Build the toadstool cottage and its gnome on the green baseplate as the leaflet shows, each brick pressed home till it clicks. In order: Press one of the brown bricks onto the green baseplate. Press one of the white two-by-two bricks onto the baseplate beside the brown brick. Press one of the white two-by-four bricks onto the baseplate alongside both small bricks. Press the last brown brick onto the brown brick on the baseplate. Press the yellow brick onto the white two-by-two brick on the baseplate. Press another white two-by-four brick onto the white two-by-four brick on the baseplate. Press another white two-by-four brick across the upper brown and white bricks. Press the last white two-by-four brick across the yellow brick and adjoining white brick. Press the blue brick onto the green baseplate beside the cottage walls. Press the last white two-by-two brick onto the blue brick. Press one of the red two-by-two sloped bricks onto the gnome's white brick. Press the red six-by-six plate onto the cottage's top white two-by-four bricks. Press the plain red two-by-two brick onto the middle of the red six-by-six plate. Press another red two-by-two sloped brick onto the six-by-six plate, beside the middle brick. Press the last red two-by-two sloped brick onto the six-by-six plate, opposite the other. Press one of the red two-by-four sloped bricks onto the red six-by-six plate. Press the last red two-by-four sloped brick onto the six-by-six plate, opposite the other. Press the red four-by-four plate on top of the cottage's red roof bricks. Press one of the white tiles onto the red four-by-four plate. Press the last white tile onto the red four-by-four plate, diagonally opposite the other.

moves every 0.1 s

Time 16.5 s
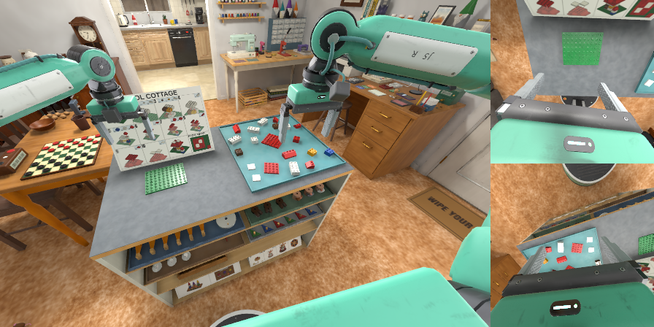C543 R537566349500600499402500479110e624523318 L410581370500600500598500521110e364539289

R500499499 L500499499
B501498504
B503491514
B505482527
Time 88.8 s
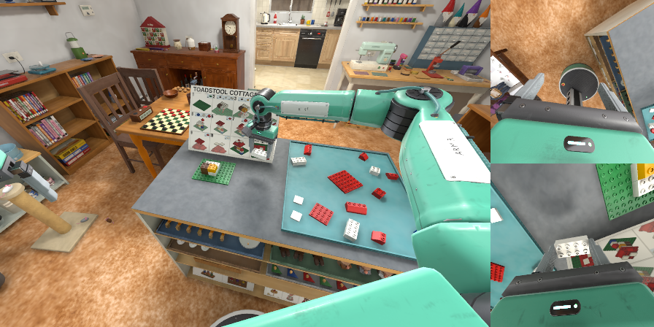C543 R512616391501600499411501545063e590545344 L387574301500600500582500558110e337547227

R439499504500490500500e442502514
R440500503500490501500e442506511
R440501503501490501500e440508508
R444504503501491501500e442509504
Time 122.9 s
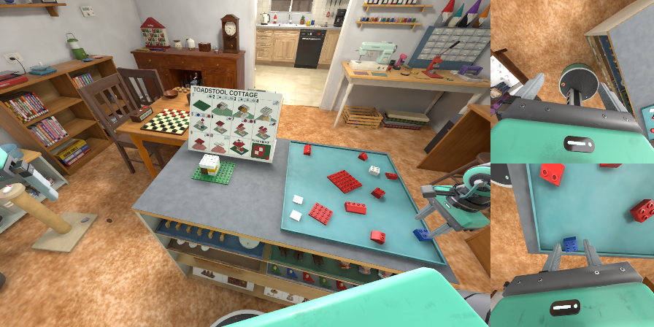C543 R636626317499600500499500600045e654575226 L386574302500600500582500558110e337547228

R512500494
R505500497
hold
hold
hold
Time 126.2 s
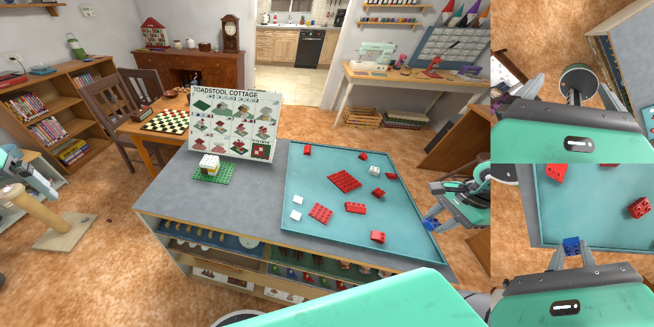C543 R634619317501600500498500600031e654574226 L386574302500600500582500558110e337547228

R463473513500501500500e507495530
R453479517500502501500e508491538
R446487519500503501500e507486547
R441493520500503500500e506482554
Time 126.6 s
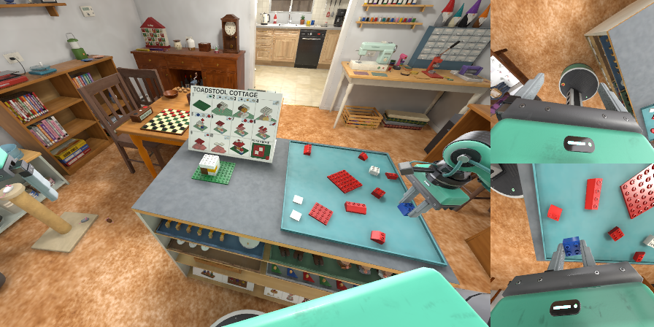C543 R614612325501600499501501600031e657571242 L386574302500600500582500558110e337547228

R440497520500503500500
R439498521500502501500
R440499521500502501500
R441499521500503501500
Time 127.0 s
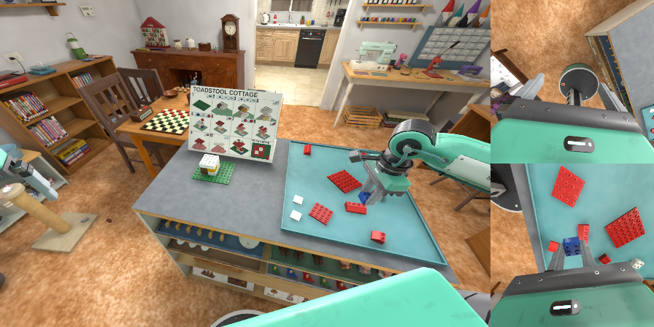C543 R588611334502600499505501600031e657560269 L386574302500600500582500558110e337547228

R441499521500503501500
R440499521501503501500e473474568
R440499521501503501500e469474565
R440499521501503501500e462475563
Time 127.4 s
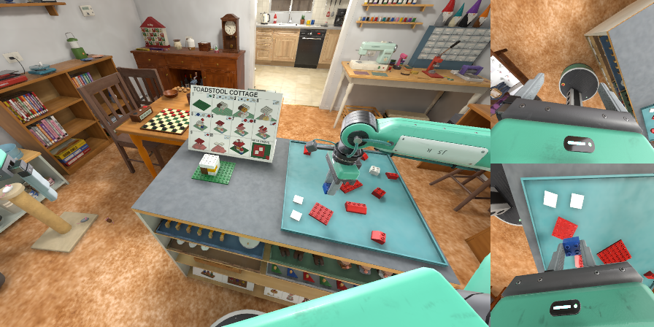C543 R563611343501600499509501600031e646549297 L387574301500600500582500558110e337547227

R439499522500502501500
R440499522500502501500
R440499522500503501500
R441500521501503501500
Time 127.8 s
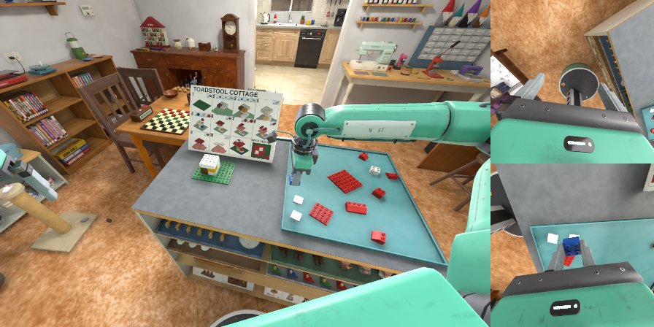C543 R538611353502600498513501599031e626542322 L387574301500600500582500558110e337547227

R441499521501503501500e445491541
R440499522501503501500e445491536
R441499522501503501500
R441499522500502501500
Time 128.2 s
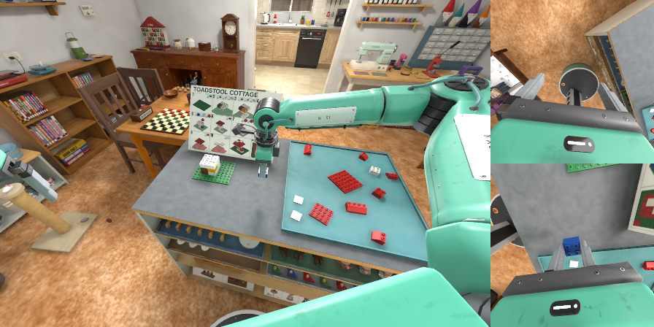C543 R512611362502600499518501598031e603538338 L387574301500600500582500558110e337547227

R441500522500502501500
R443502522501503501500
R448505520501503501500
R455508518501502501500e452505510
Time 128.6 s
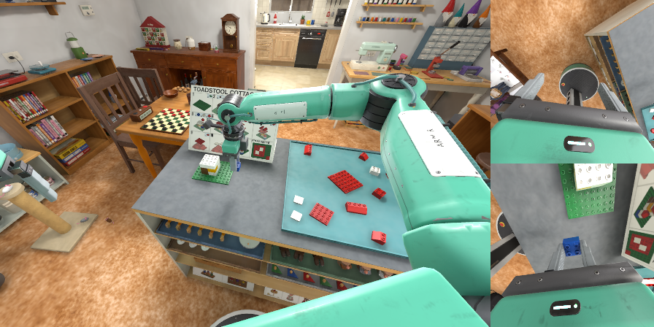C543 R489613371501600498521501598031e579540346 L387574301500600500582500558110e337547227

R465512514e461508507
R476517510501501501500e472512505
R489525506
R498531503
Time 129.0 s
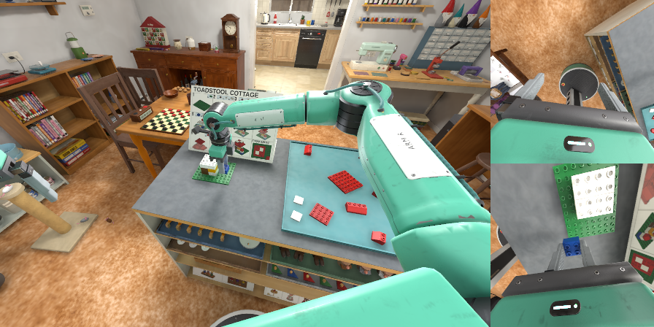C543 R480622375501600499522501597031e566545349 L387575301500600500582500558110e338547227

R501531501
R501528500
R501520500
R501512500
